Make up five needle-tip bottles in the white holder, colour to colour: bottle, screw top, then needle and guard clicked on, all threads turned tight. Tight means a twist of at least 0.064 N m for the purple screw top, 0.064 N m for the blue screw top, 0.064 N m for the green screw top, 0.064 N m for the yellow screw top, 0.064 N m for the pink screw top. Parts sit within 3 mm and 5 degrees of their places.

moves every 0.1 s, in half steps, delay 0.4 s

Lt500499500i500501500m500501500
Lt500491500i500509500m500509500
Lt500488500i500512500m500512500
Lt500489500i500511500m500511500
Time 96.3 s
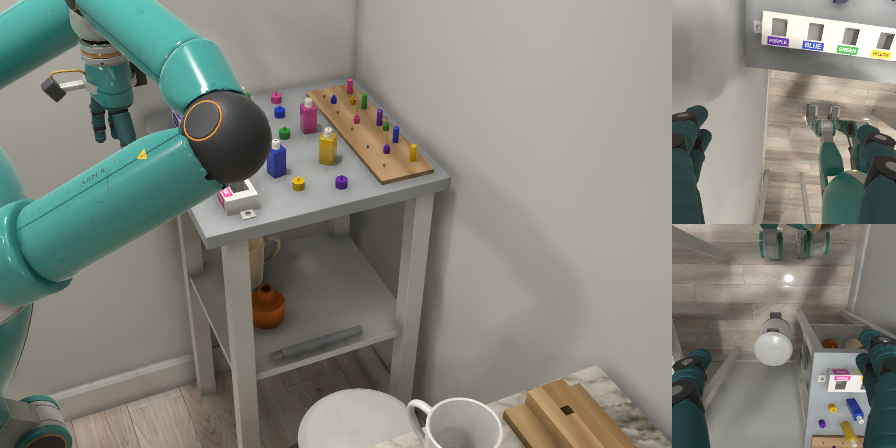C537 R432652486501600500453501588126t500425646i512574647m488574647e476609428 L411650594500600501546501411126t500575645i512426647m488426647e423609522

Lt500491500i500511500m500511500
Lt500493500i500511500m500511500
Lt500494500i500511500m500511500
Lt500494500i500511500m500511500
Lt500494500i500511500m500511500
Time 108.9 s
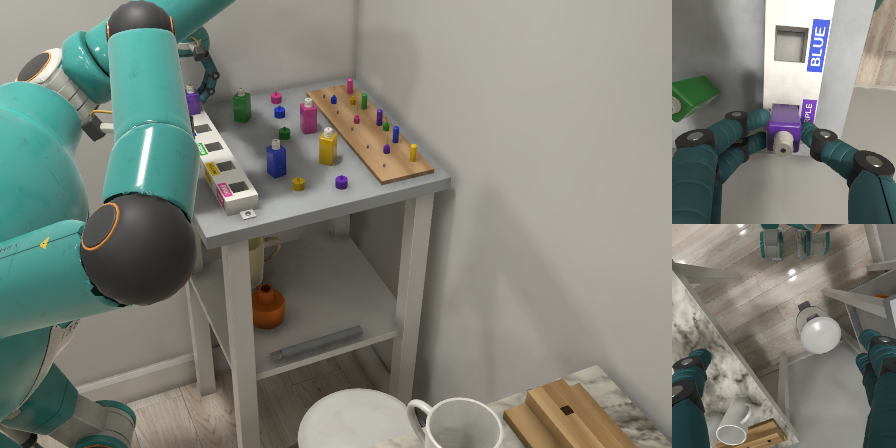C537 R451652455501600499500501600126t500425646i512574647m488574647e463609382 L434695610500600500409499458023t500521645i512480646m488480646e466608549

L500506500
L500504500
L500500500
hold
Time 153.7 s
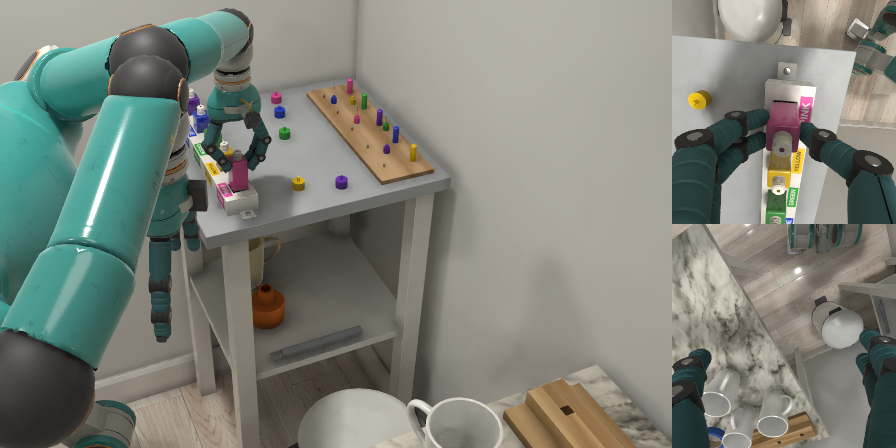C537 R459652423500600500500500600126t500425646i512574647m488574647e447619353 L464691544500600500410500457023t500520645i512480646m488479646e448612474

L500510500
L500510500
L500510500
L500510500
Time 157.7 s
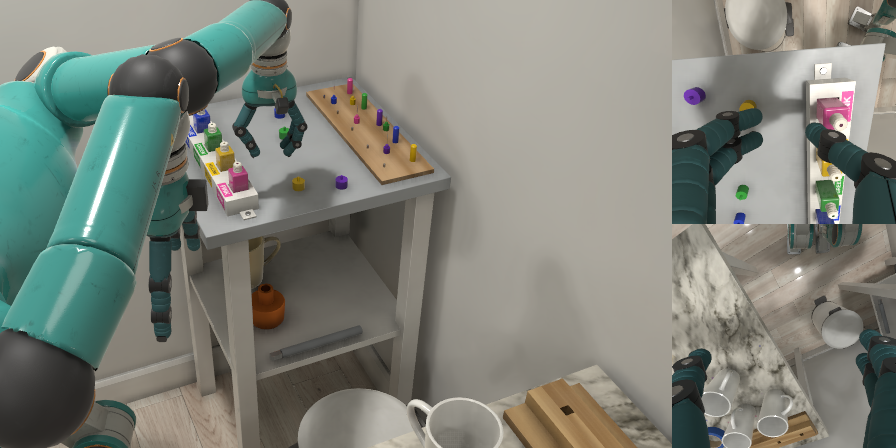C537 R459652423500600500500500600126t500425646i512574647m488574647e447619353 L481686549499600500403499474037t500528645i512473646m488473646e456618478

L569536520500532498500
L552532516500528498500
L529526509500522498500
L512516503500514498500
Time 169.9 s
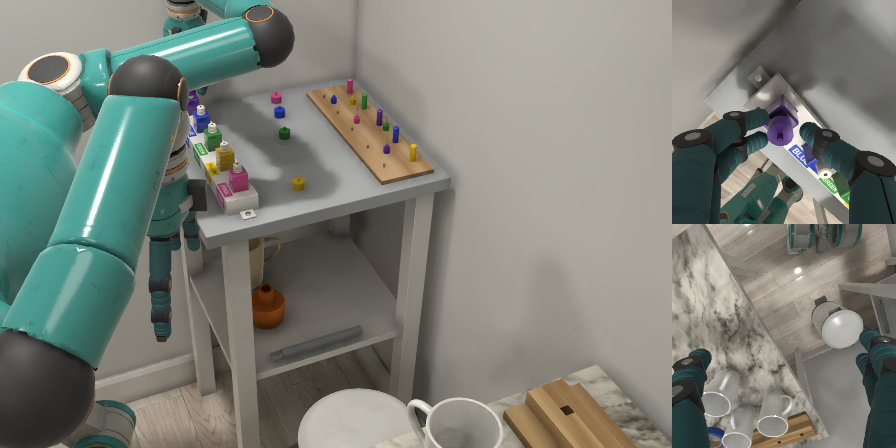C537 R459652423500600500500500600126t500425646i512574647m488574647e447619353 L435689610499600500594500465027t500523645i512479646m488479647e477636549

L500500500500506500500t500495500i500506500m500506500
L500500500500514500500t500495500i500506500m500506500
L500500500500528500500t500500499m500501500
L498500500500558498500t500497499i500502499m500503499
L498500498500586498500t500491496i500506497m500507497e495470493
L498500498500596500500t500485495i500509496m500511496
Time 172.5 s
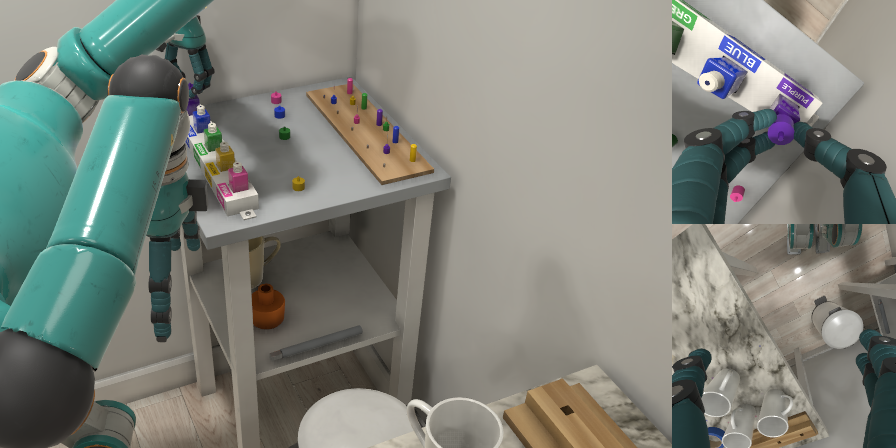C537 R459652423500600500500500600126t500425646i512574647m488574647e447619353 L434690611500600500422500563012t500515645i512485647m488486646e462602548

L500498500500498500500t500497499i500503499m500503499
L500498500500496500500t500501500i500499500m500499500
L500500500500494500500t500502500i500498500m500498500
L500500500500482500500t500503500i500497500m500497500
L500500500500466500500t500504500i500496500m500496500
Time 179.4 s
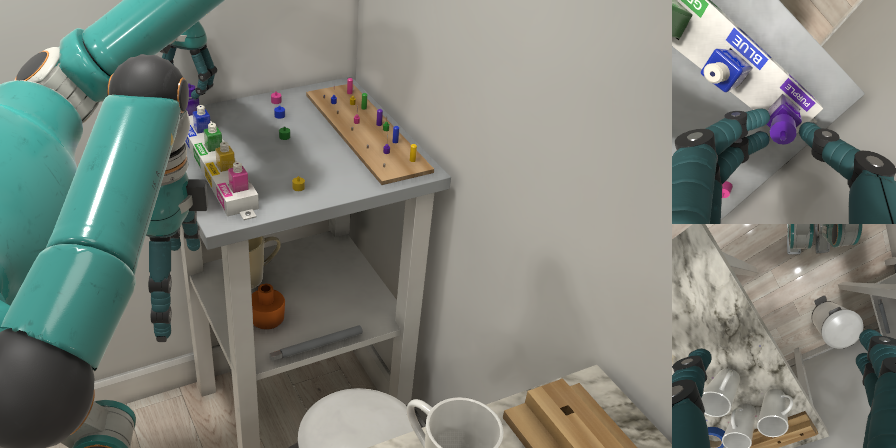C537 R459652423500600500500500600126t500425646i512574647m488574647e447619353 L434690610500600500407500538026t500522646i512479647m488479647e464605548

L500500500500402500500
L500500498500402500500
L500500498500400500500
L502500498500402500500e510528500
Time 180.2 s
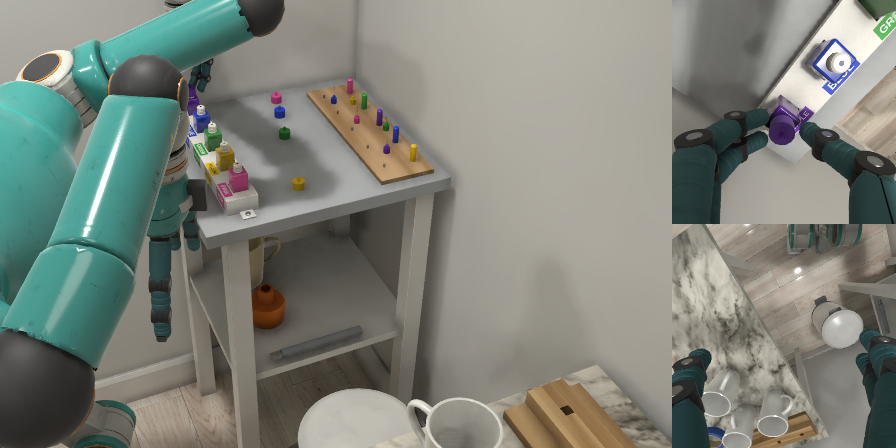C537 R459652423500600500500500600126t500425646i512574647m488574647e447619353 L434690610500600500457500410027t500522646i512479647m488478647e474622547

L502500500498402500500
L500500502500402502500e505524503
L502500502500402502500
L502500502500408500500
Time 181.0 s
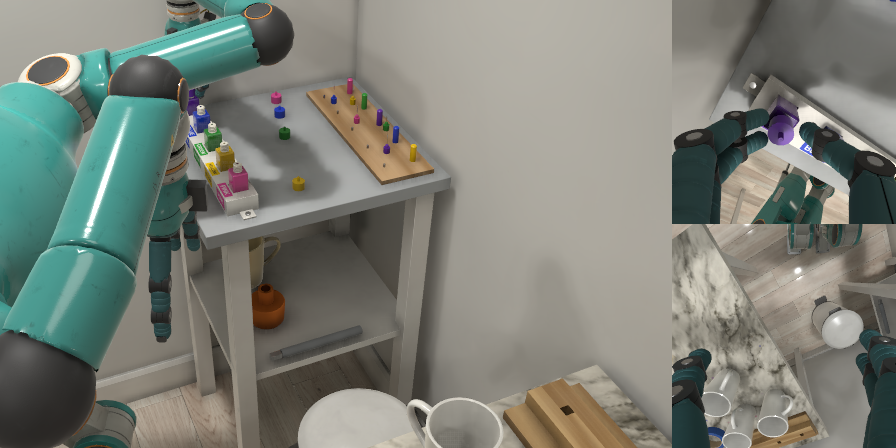C537 R459652423500600500500500600126t500425646i512574647m488574647e447619353 L435690610499600500587500450027t500522646i512479647m488478647e477635548

Lt500495500i500504500m500505500
Li500505500m500506500
L500500500500502500500t500495500i500505500
L500500500500504500500t500495500i500505500m500506500
L500500500500506500500t500495500i500505500m500506500
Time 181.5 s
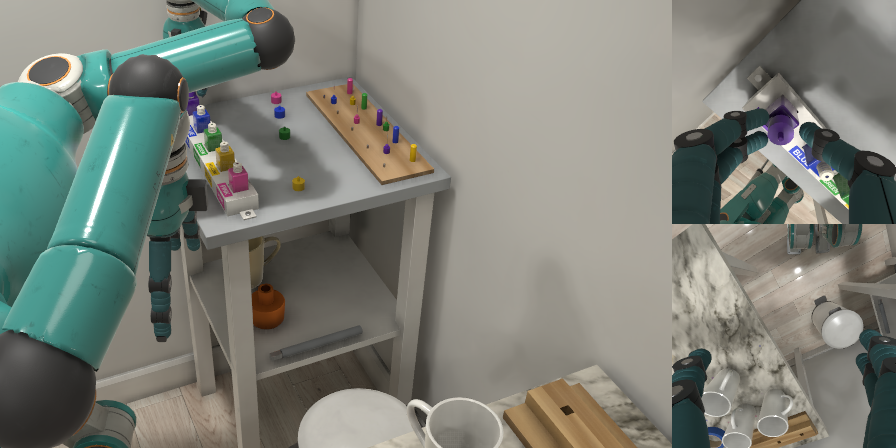C537 R459652423500600500500500600126t500425646i512574647m488574647e447619353 L435690610500600500594500465027t500522646i512479647m488478647e477637549

L500500500500514500500t500499500i500506500m500501500
L500500500500528500500t500495498i500504499m500505498
L500502498500556500500t500489495i500507497m500509496
L500502498500584500500t500484493i500510495m500512495e495472493
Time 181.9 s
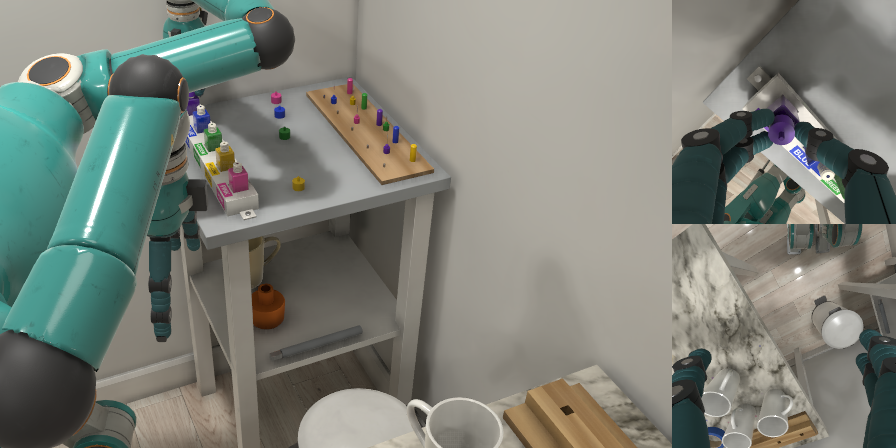C537 R459652423500600500500500600126t500425646i512574647m488574647e447619353 L435690610500600500593500463016t500517646i512484647m488484648e477637549

L498500498500596498500
L498500498500598498500i500510496m500512495
L498500500500598500500
L498500500500598500500
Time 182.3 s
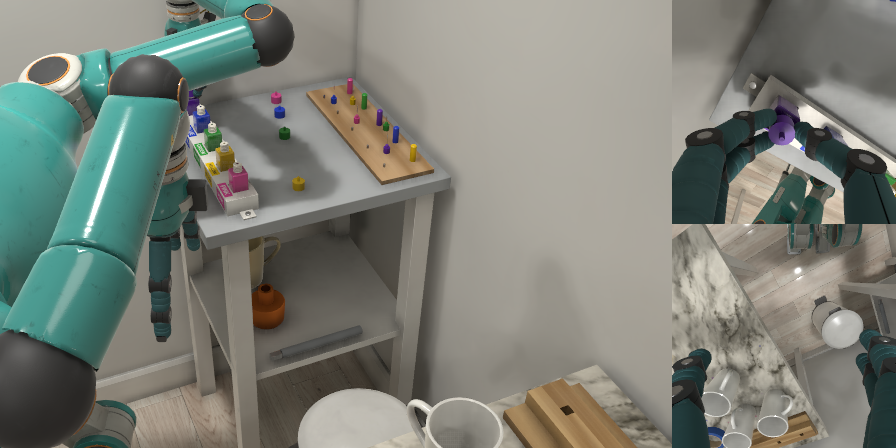C537 R459652423500600500500500600126t500425646i512574647m488574647e447619353 L435690610499600500576500435014t500516646i512486647m488485647e477636548

L498500500500598500500
L498500500500598500500e488464497
L498500500500598500500
L498500502500598498500
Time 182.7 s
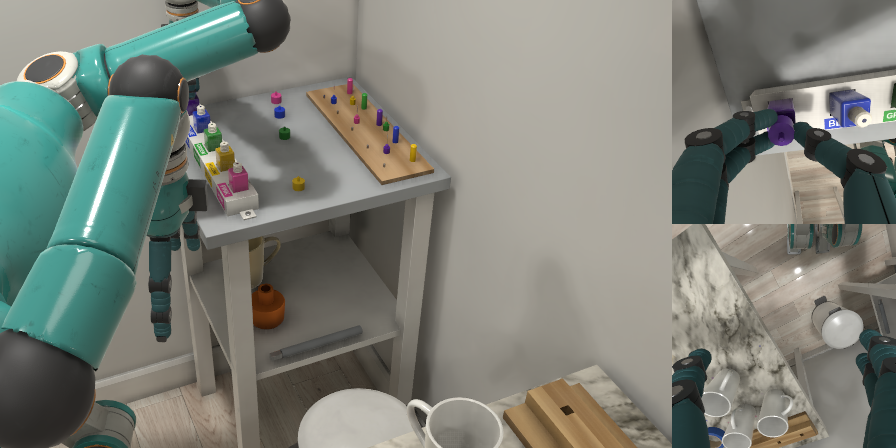C537 R459652423500600500500500600126t500425646i512574647m488574647e447619353 L434690610500600500512500401013t500515645i512486646m488485647e476629547

L500500502500598498500
L500500502500598500500
L500500502500598500500e484464498
L500500502500598500500
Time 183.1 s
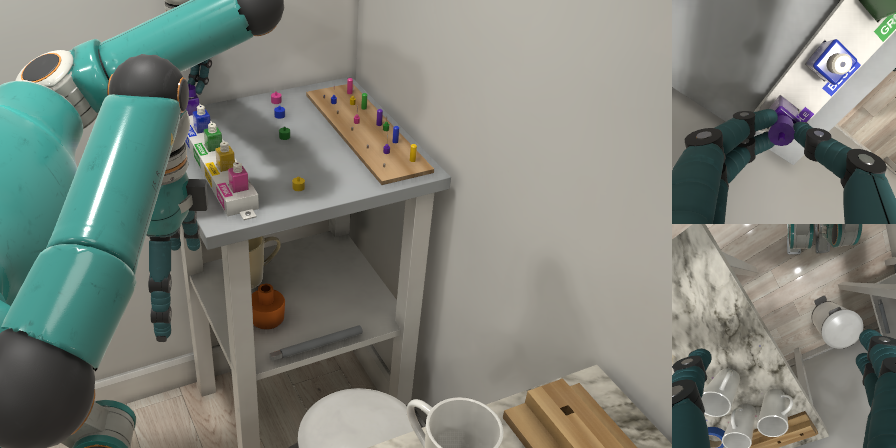C537 R459652423500600500500500600126t500425646i512574647m488574647e447619353 L434691610500600500442500419013t500515645i512486646m488485647e474622547

L500500502500598500500
L502500502500598500500
L502500500500598498500e473458502
L502500500500590498500
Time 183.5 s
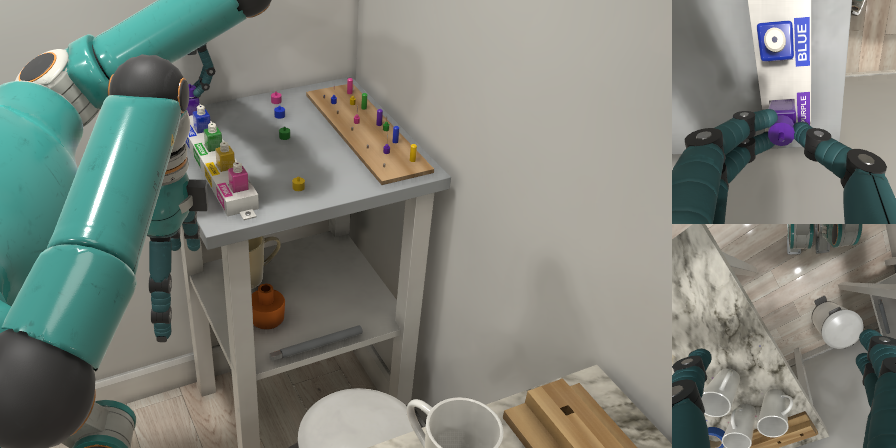C537 R459652423500600500500500600126t500425646i512574647m488574647e447619353 L434691610500600500402500480012t500515645i512486646m488485647e470615547

L500500500500556500500
hold
hold
hold
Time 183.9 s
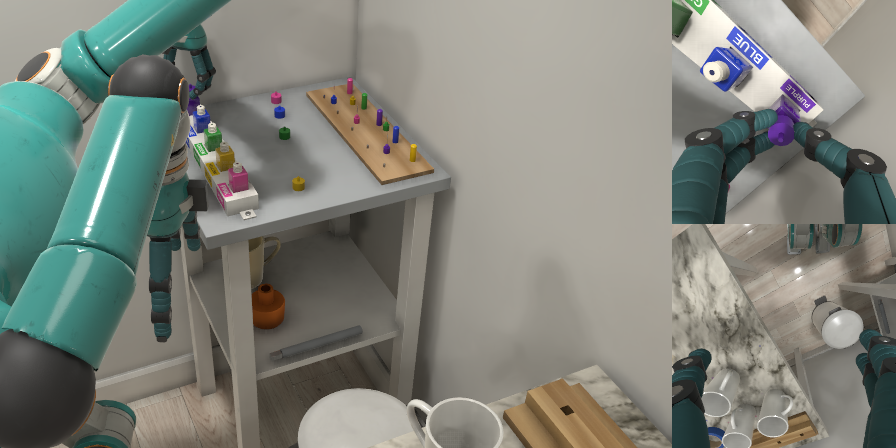C537 R459652423500600500500500600126t500425646i512574647m488574647e447619353 L434691611500600500414500551012t500515645i512486646m488485647e465607548

Lt500489496i500507497m500509497
Lt500496499i500503499m500503499
L500498500500496500500t500501500i500499500m500499500
L500500500500492500500t500502500i500498500m500498500
L500500500500482500500t500503500i500497500m500497500
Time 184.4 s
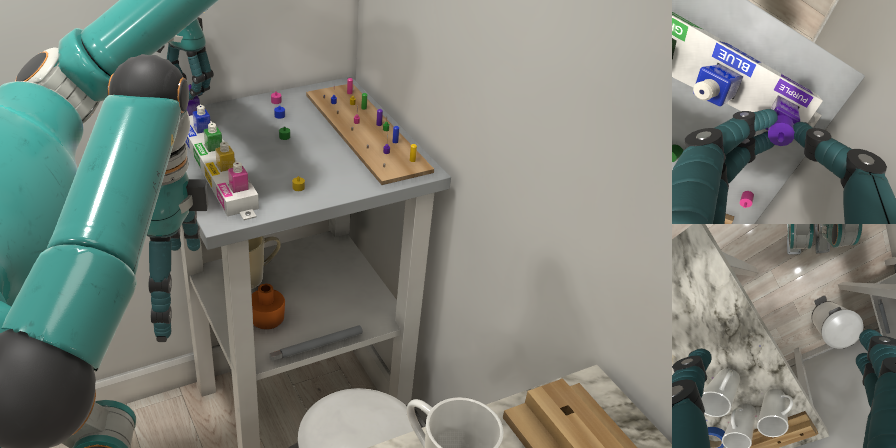C537 R459652423500600500500500600126t500425646i512574647m488574647e447619353 L434691611500600500424500564012t500515645i512486646m488485647e463604548

L500500500500466500500t500504500i500496500m500496500
L500500500500434500500t500505500i500494500m500495500
L498500498500408500500e521532497
L498500498500396500500t500502500i500497500
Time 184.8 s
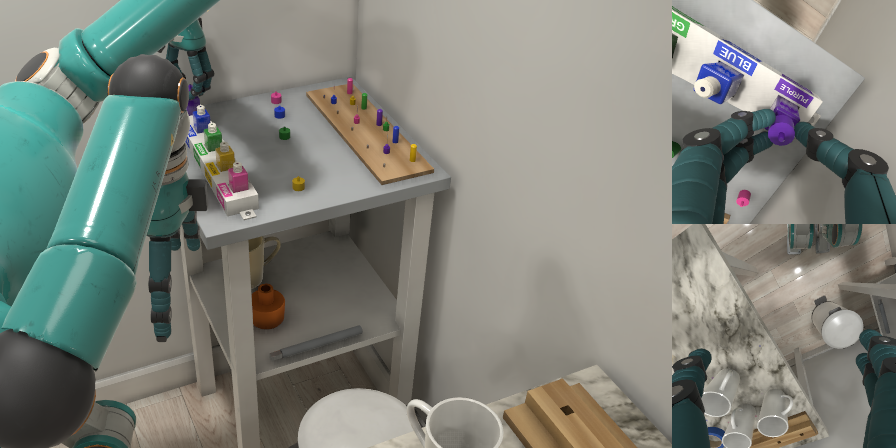C537 R459652423500600500500500600126t500425646i512574647m488574647e447619353 L434691611500600500421500561017t500518646i512484647m488483647e464604548

L500500498500394500500i500499500
L500500498500394502500
L500500498498394502500e518536500
L500502498500392500500
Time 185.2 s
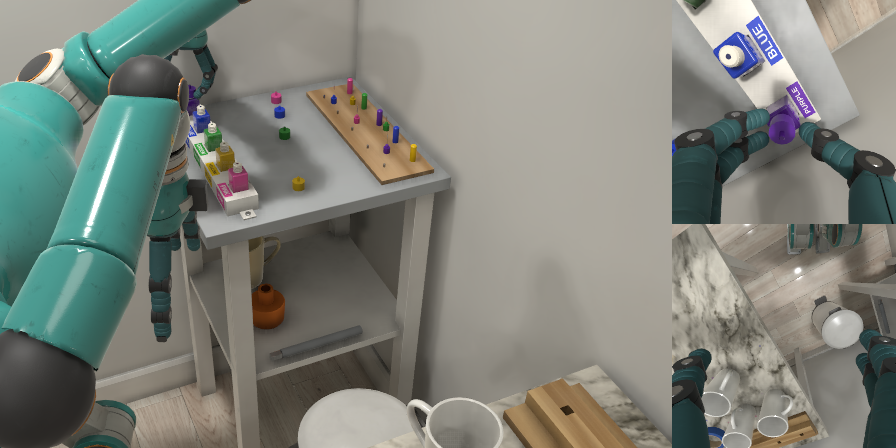C537 R459652423500600500500500600126t500425646i512574647m488574647e447619353 L434691610500600500400500500027t500523646i512478647m488478647e469612547

L500500498500392500500
L502500498500394500500
L502500500500402500500e508524502
L500500500500438500500
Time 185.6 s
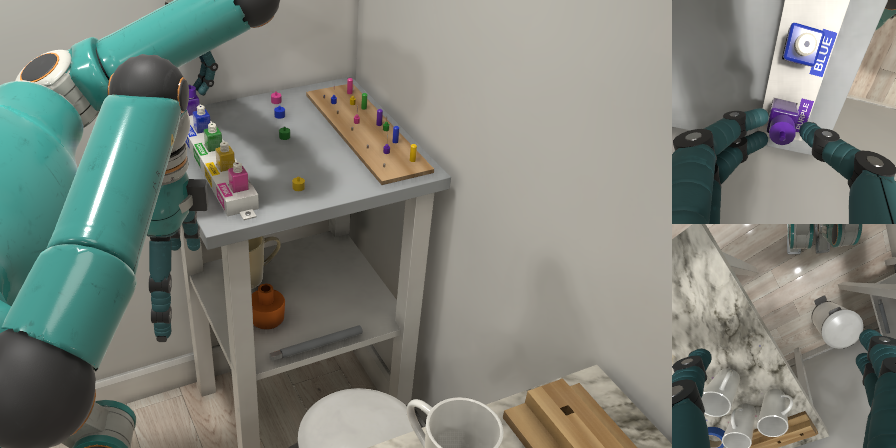C537 R459652423500600500500500600126t500425646i512574647m488574647e447619353 L434691610499600500431500427027t500523646i512478647m488478647e473621547

L500500500500478500500
hold
hold
L500500500500502500500t500495500i500504500m500505500
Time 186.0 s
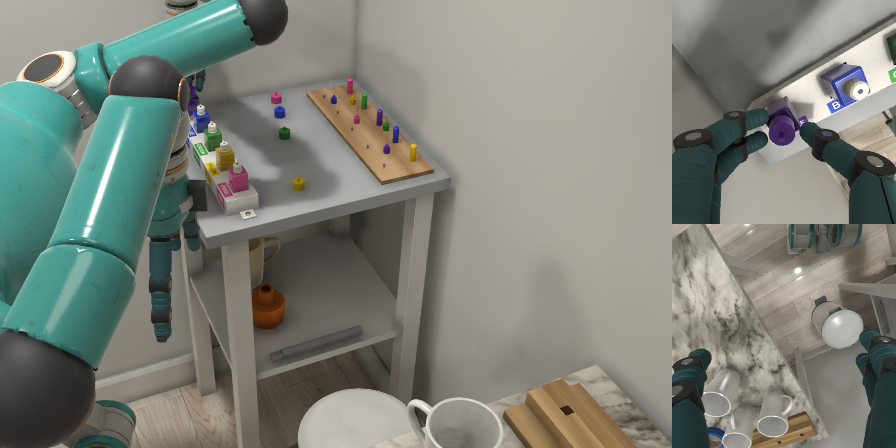C537 R460652423500600500500500600126t500425646i512574647m488574647e447619353 L434691610500600500489500401027t500523646i512478647m488478647e475626547

Lt500494500i500505500m500506500
L500500500500504500500i500505500m500506500
L500500500500506500500t500494500i500505500m500506500
L500500500500514500500t500494500i500505500m500506500
L498500500500528500500t500499500i500505500m500501499
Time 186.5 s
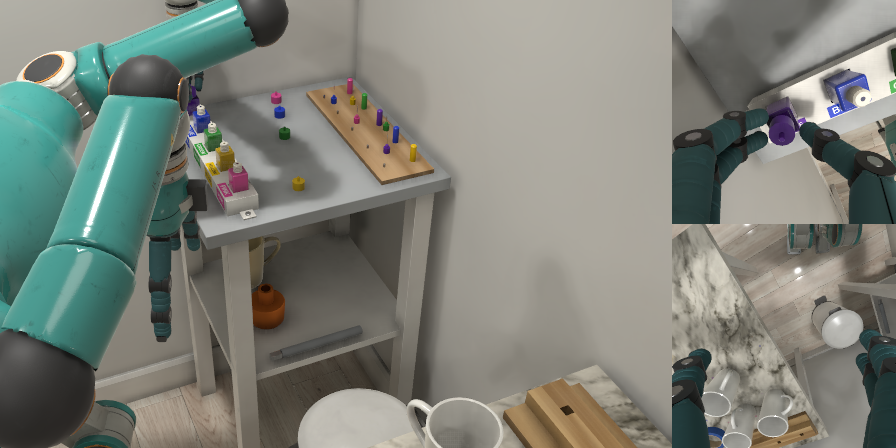C537 R459652423500600500500500600126t500425646i512574647m488574647e447619353 L434691610500600500492500400026t500522646i512479647m488479647e475627547

L498500500500558500500t500496498i500502499m500504498
L498502502500584500500t500491496i500506498m500509497
L498502502500594500500t500485494i500509496m500512496
L500500502500598500500t500484493i500510495m500513495
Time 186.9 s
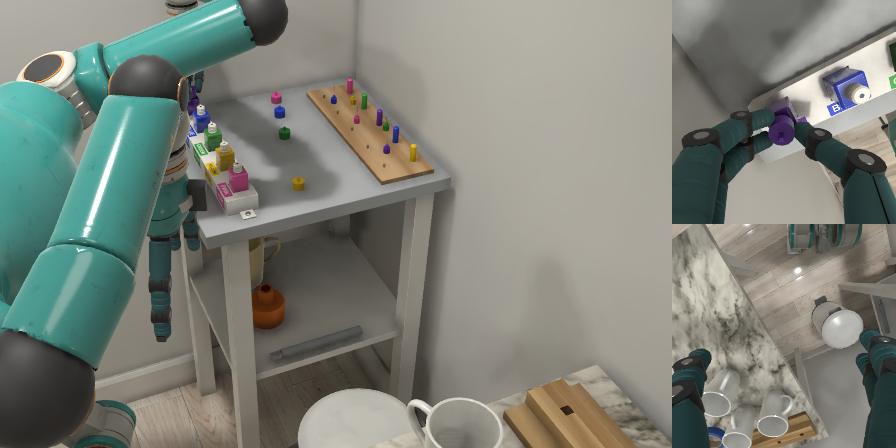C537 R459652423500600500500500600126t500425646i512574647m488574647e447619353 L434691610500600500486500401015t500516646i512484647m488484648e475626547

L500500502500600500500i500510496m500513495e482458500
L500500502500596498500
L500500502500576498500
L502500500500556500500
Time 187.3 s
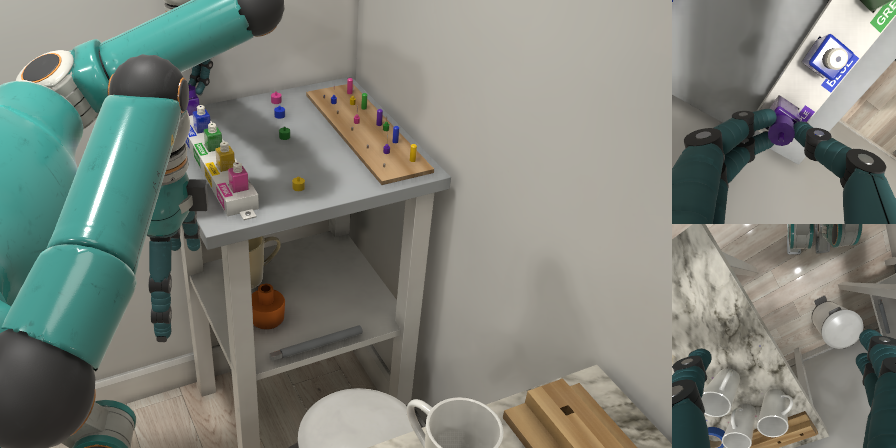C537 R459652423500600500500500600126t500425646i512574647m488574647e447619353 L434691610500600500436500423013t500516646i512485647m488485647e473622547

L502500500500548500500
L502500500500542500500
L500500498500526500500i500512496m500509497
L501500496500510500500
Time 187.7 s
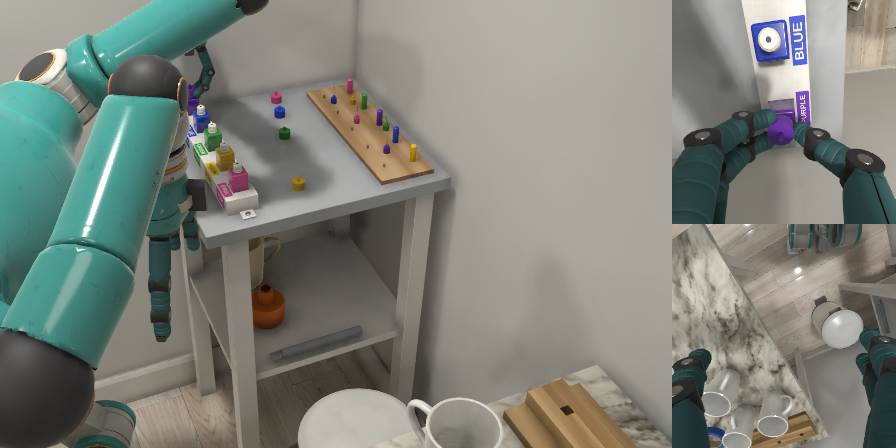C537 R459652423500600500500500600126t500425646i512574647m488574647e447619353 L433691610500600500402500481012t500515645i512485646m488486647e469614548

hold
Li500514495m500508497
L500500500
hold
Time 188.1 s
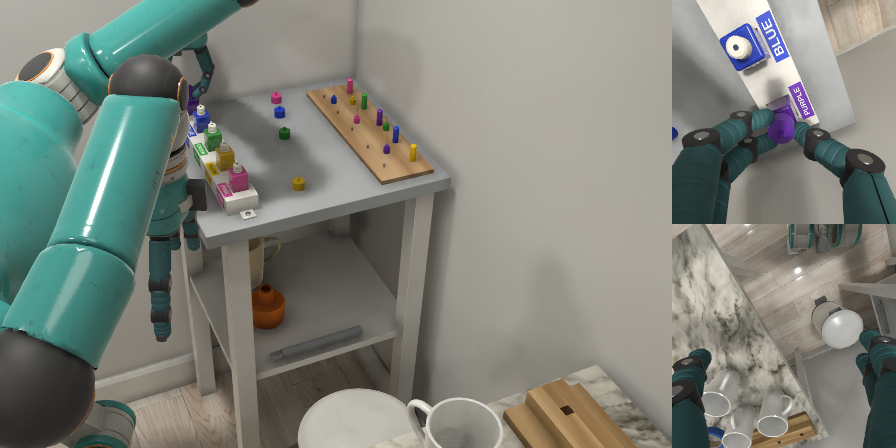C537 R459652423500600500500500600126t500425646i512574647m488574647e447619353 L434691611500600500400500510012t500515645i512484647m488488646e468611548

hold
hold
L500500500500500500500
hold
hold
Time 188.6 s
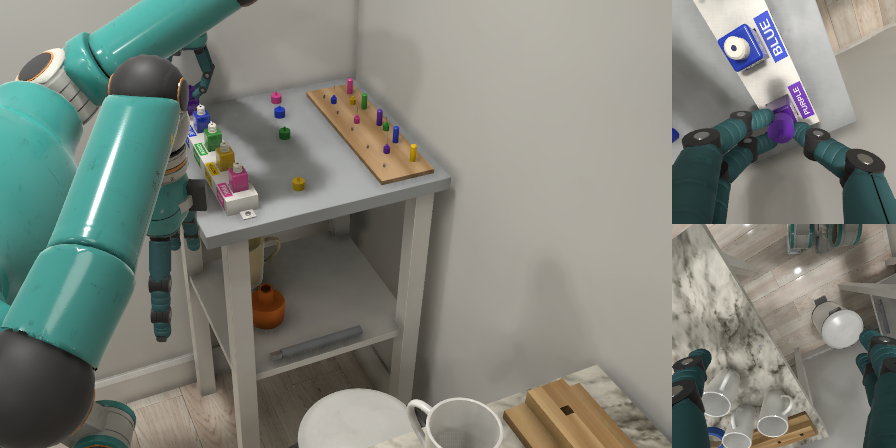C537 R459652423500600500500500600126t500425646i512574647m488574647e447619353 L433691611500600500401500510012t500515645i512483647m488488646e468611548

hold
Lt500486494m500507497
L500500498t500493498i500507498m500504499
L501498496t500501500i500500501m500499500
L501498496500504500500t500502500i500498500m500498500
Lt500502500i500497500m500497500
Lt500503499i500496499m500495500
Lt500505499i500495499m500492500
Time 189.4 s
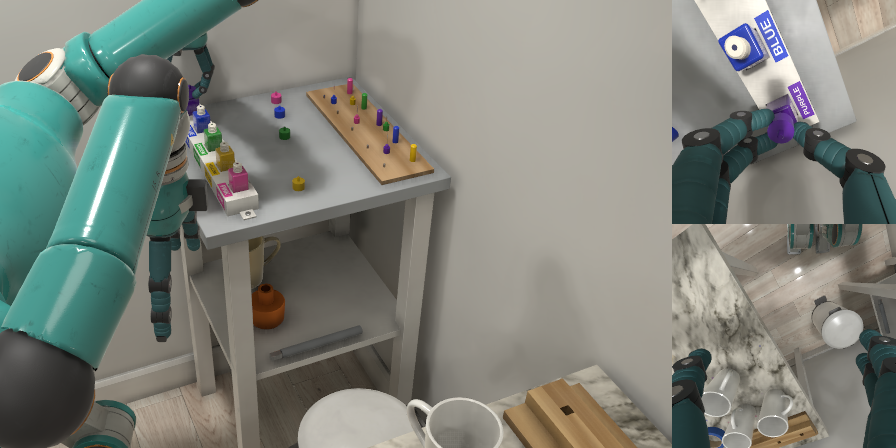C537 R459652423500600500500500600126t500425646i512574647m488574647e447619353 L433691611500600500400500510012t500515646i512483647m488488646e468611548

Li500497500
Lt500503500i500499500
Li500501500m500498500
hold
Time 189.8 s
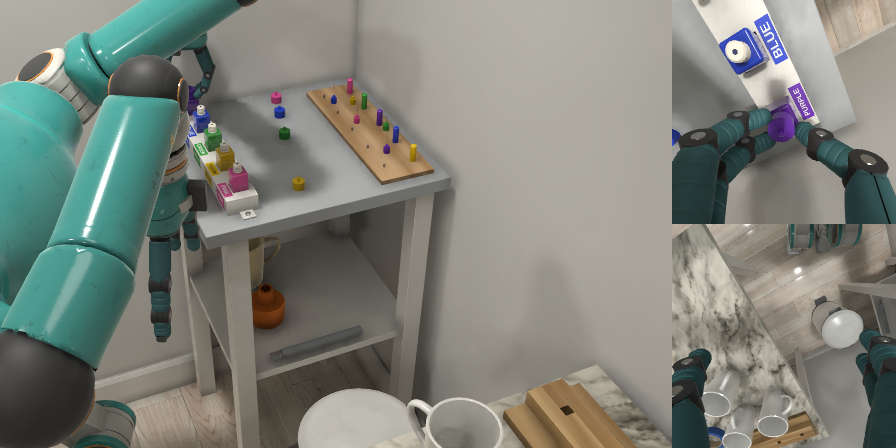C537 R459652423500600500500500600126t500425646i512574647m488574647e447619353 L434691610500600500401500511018t500518646i512480647m488485647e468611547

hold
hold
hold
hold
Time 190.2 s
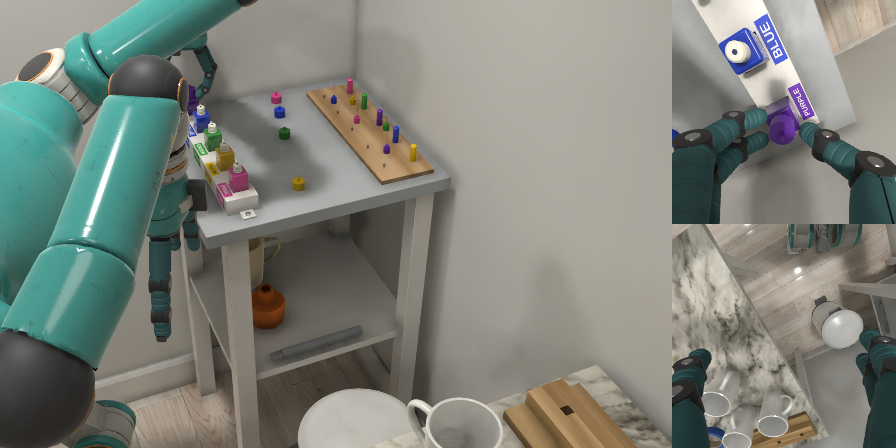C537 R459652423500600500500500600126t500425646i512574647m488574647e447619353 L434691610500600500401500511027t500522645i512478647m488478647e468611547

L500492500
L502480500
L510470502500490500500
L523464505500474502500
L548476513500458502500
L574498519498446500500
L588516520498440500500
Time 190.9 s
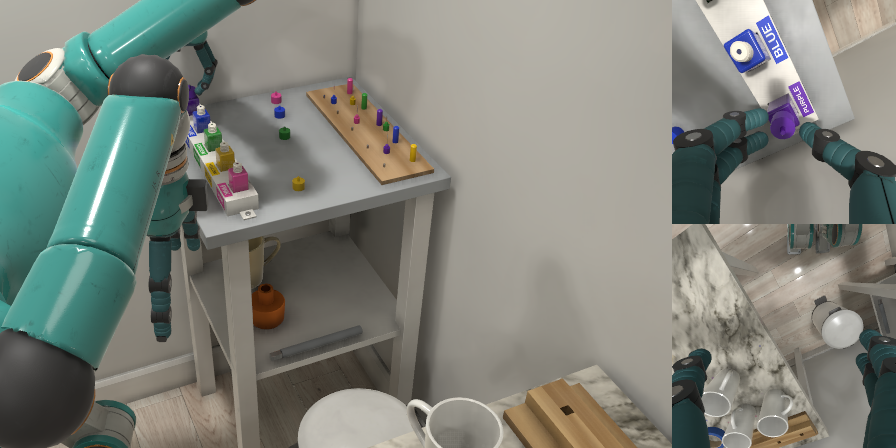C537 R459652423500600500500500600126t500425646i512574647m488574647e447619353 L434688610500600500401500510027t500522645i512478647m488478647e468610547

L592528521500438500500
L592534521500438498500e518546500
L589536522500438498500
L583540521500438500500
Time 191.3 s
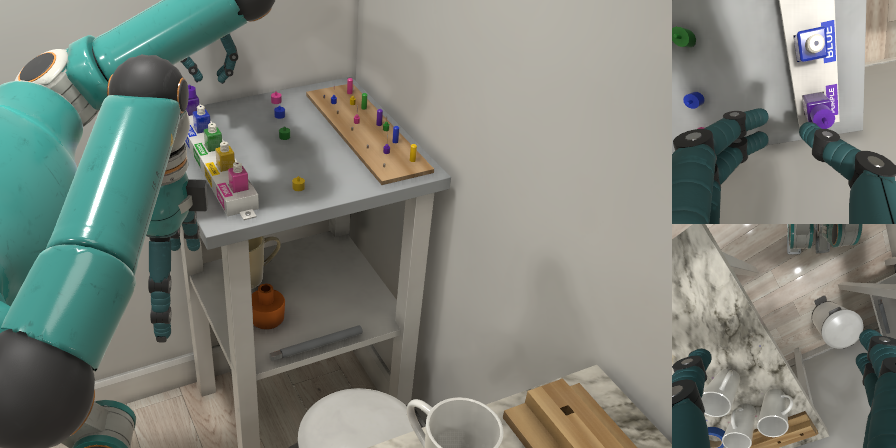C537 R459652423500600500500500600126t500425646i512574647m488574647e447619353 L446684614499600500403499476027t500522645i512478647m488478647e471615544

L578546518500438500500
L557542513500444498500
L529534509500454498500
L509520504500470498500
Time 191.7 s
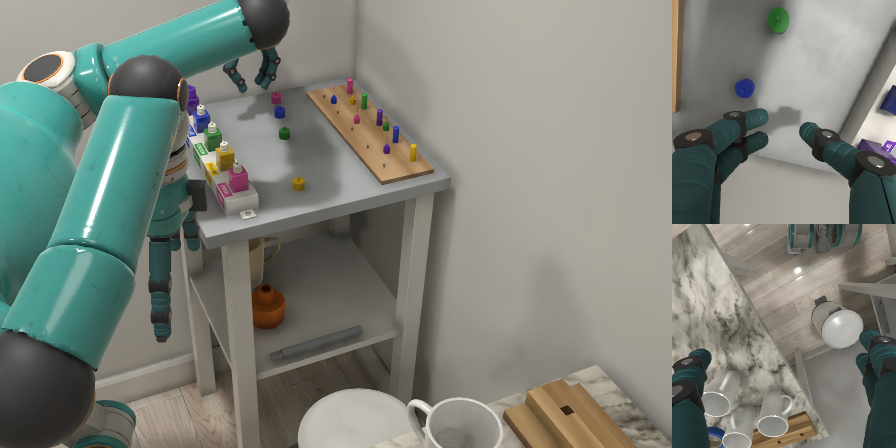C537 R459652423500600500500500600126t500425646i512574647m488574647e447619353 L467692618499600500424499435027t500522645i512478647m488478647e476626544

L502508500
hold
hold
hold
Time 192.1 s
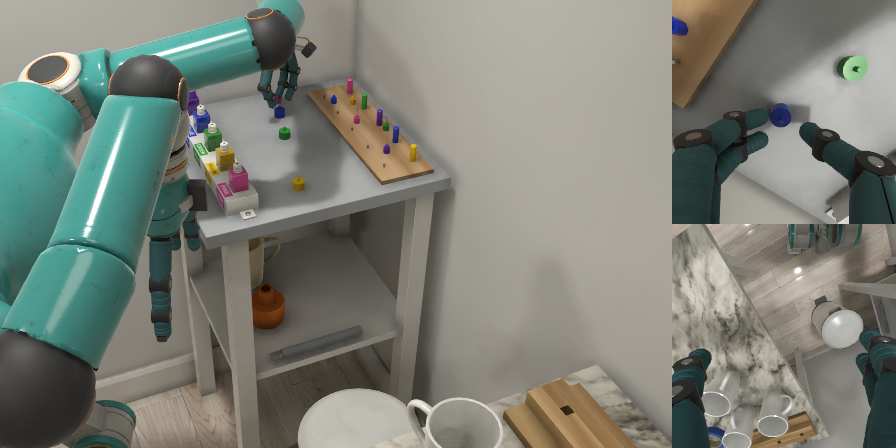C537 R459652423500600500500500600126t500425646i512574647m488574647e447619353 L477701621499600499454499411027t500522645i512478647m488478647e478636547

L500508500
L500516500e500502498
L500524500e500504500
L500526500
L500522500
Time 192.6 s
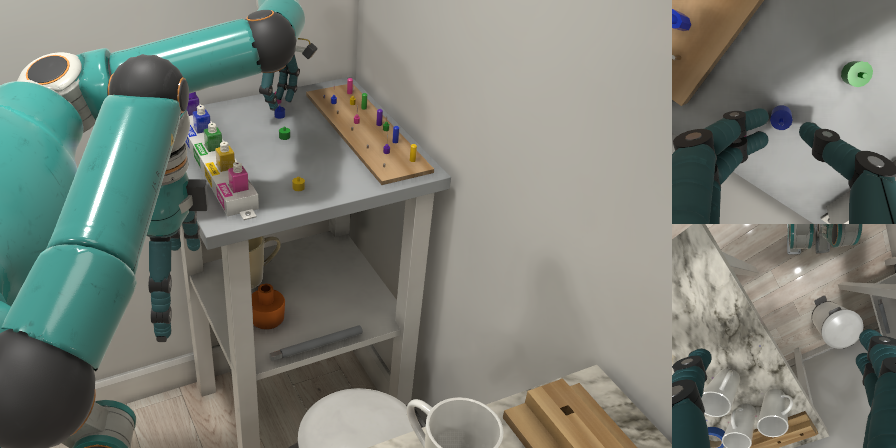C537 R459652423500600500500500600126t500425646i512574647m488574647e447619353 L477701621500600500456500410027t500522645i512478647m488478647e478637547

L500516500
hold
hold
hold
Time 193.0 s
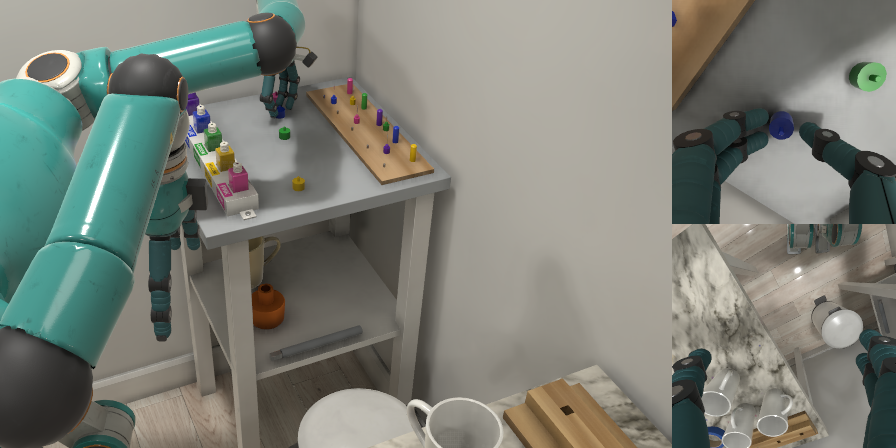C537 R459652423500600500500500600126t500425646i512574647m488574647e447618353 L477706621500600500456500410027t500522645i512478647m488478647e478638547

Lt500496500i500505500m500505500
hold
Lt500496500i500505500m500505500
Lt500496500i500505500m500505500
Lt500496500i500505500m500505500
Lt500498500i500505500m500505500
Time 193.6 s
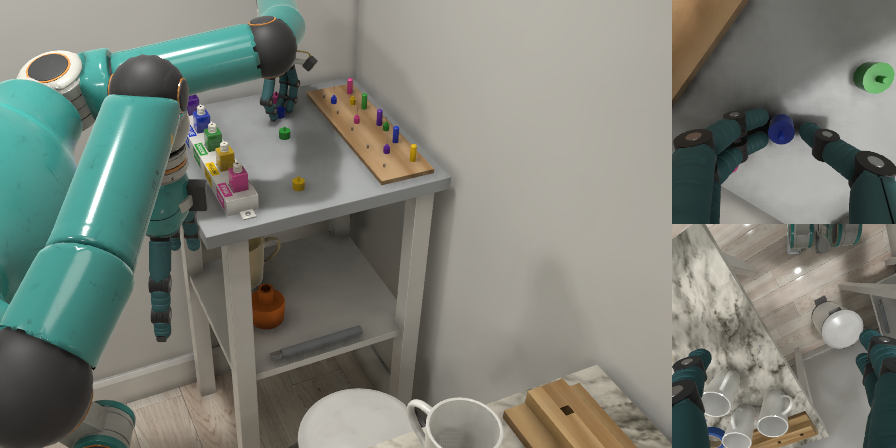C537 R459652423500600500500500600126t500425646i512574647m488574647e447618353 L477708621500600500456500410026t500522645i512479647m488479647e478640547

Li500502499m500501499
Lt500495498i500503498m500503498
Lt500491496i500505497m500505497
Li500506498
Lt500491497i500506498m500506498
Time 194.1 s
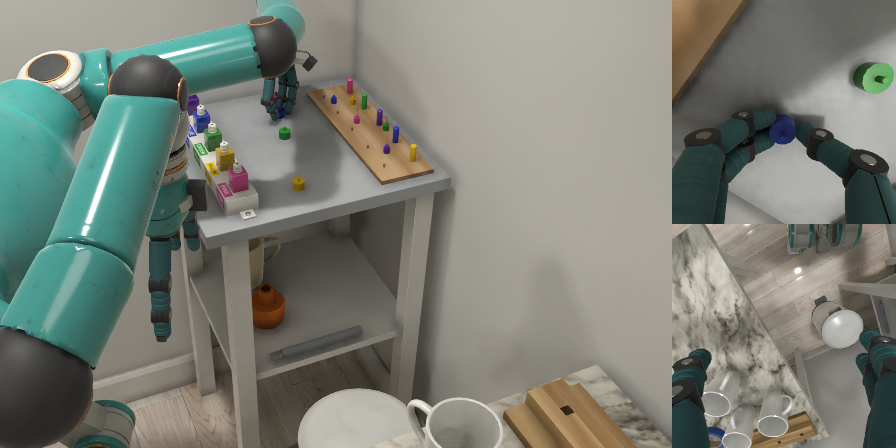C537 R459652423500600500500500600126t500425646i512574647m488574647e447618353 L477708621500600500456500410016t500518646i512485647m488485647e478640547

hold
hold
hold
hold
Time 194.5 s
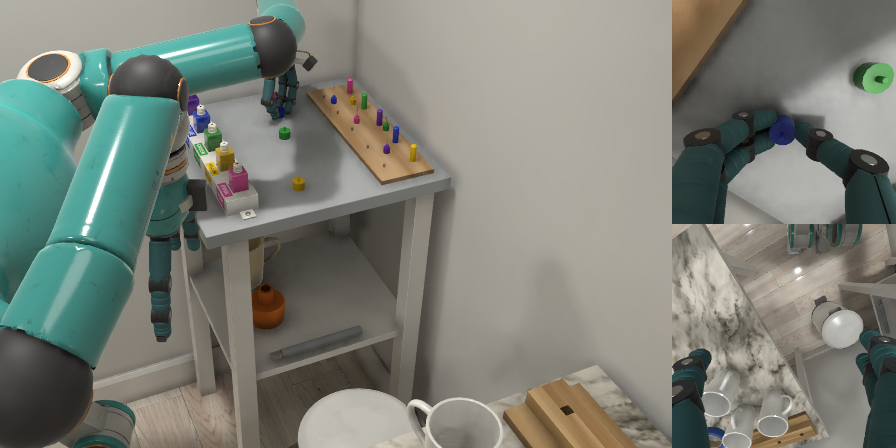C537 R459652423500600500500500600126t500425646i512574647m488574647e447618353 L477708621500600500456500410014t500516645i512485646m488485646e478640547

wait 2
L500498500
L500492500
L500482500
L490472491500496500500
L470466477502488500500
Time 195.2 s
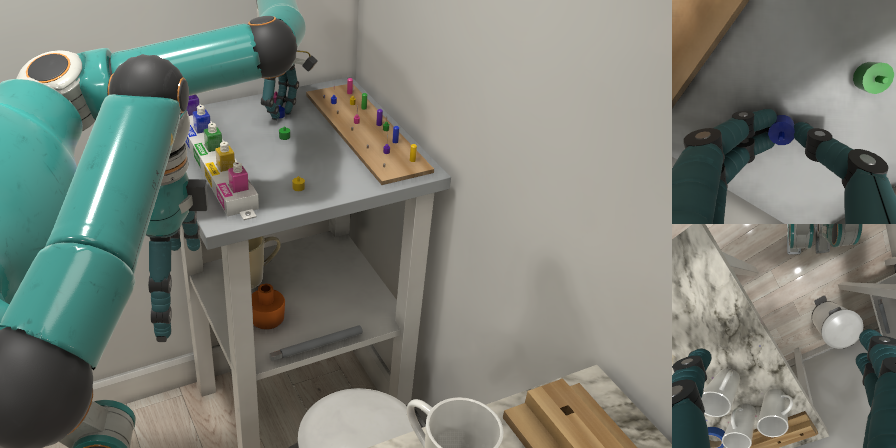C537 R459652423500600500500500600126t500425646i512574647m488574647e447618353 L477708621500600500456500410014t500516645i512485646m488485646e478640547

L451462462502480502500
L439462453500474502500
L434462448498470500500e499470459
L432462448500470500500e496468462
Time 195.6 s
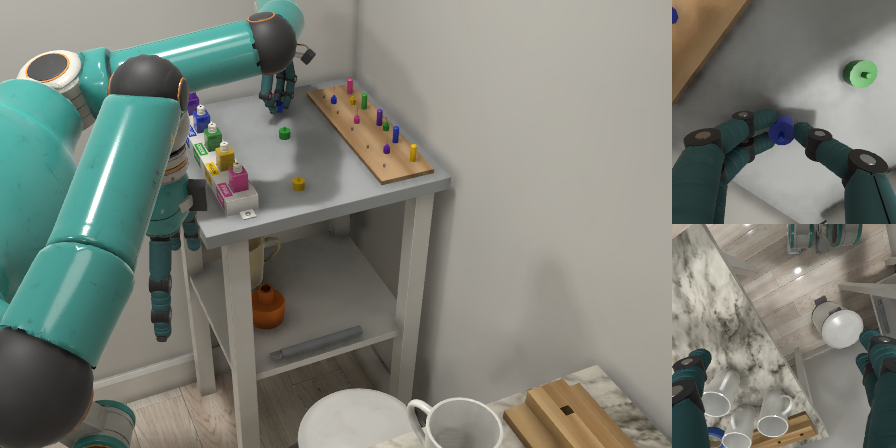C537 R459652423500600500500500600126t500425646i512574647m488574647e447618353 L475703620500600500458500409014t500516645i512485646m488485646e478638546

L432462448500470502500e496472464
L432462449500470502500
L435466450498470502500
L443470454498470502500
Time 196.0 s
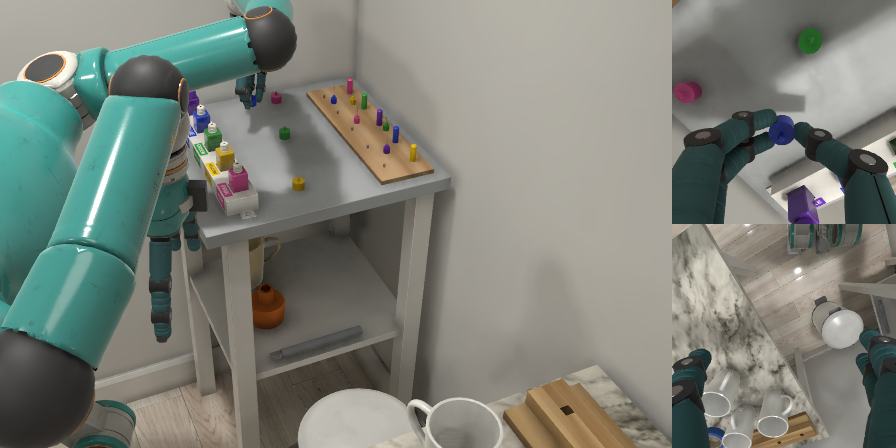C537 R459652423500600499500501600126t500425646i512574647m488574647e447619353 L462695609500600500478500403014t500516645i512485646m488485646e479632537

L455482465500472502500
L470498479500478502500
L486506491500486502500
L497504497
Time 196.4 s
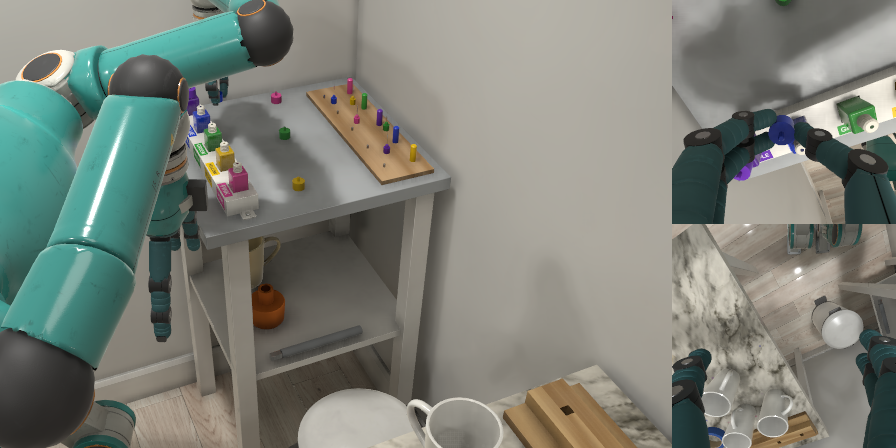C537 R459652423500600500500500600126t500425646i512574647m488574647e447619353 L447686598500600500501500400014t500516645i512485646m488485646e478626530

hold
hold
hold
L500502500
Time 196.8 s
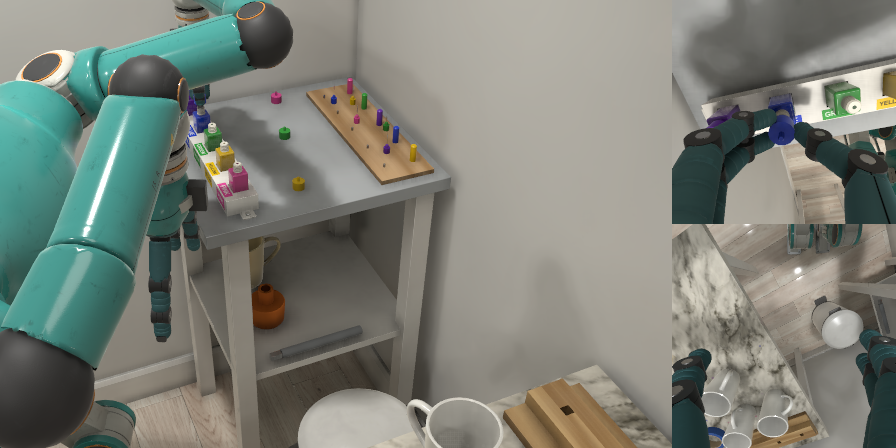C537 R459652423500600500500500600126t500425646i512574647m488574647e447619353 L442686593500600501515501401014t500516645i512485646m488485646e478626527

L500504500
L500508500
L500510500
L500510500
L500508502
L500506502500498500500
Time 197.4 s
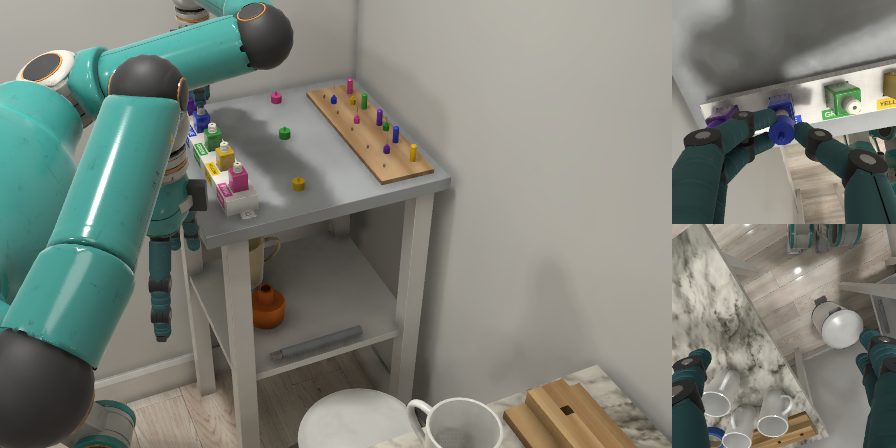C537 R459652423500600500500500600126t500425646i512574647m488574647e447619353 L442686593500600500515501401014t500516645i512485646m488485646e478627527

L500504500
L500506500
L500506500
L500506500
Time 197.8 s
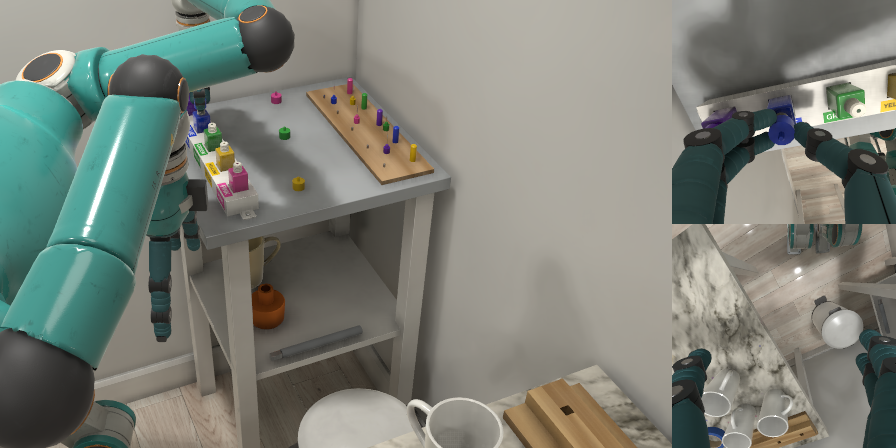C537 R459652423500600500500500600126t500425646i512574647m488574647e447619353 L442688593500600500515500401014t500516645i512485646m488485646e478628528

L500506500
L500500500
hold
hold
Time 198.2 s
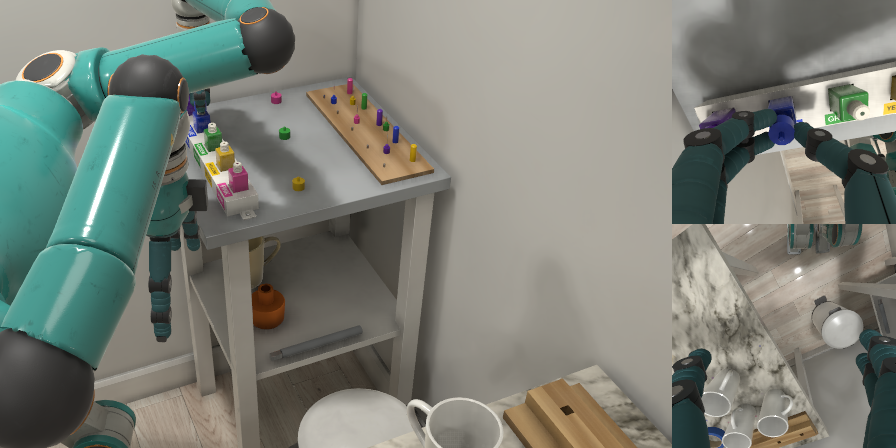C537 R459652423500600500500500600126t500425646i512574647m488574647e447619353 L442689593500600500516500401014t500516645i512485646m488485646e478628528

hold
hold
hold
L500500500500546500500
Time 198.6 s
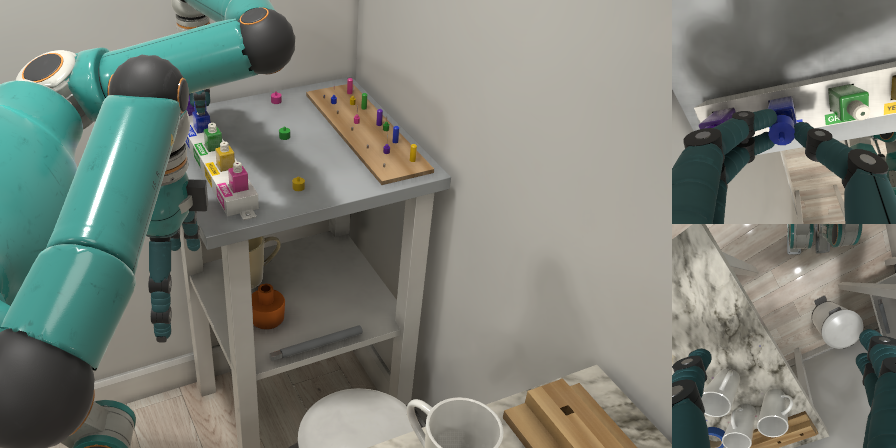C537 R459652423500600500500500600126t500425646i512574647m488574647e447619353 L442689593500600500516501401014t500516645i512486646m488485646e478629528

L500500500500592500500
L498502500498608500500t500491497i500507498m500507498
L498500500500610500500e484458500
L500500500500610500500
L500500500500608500500
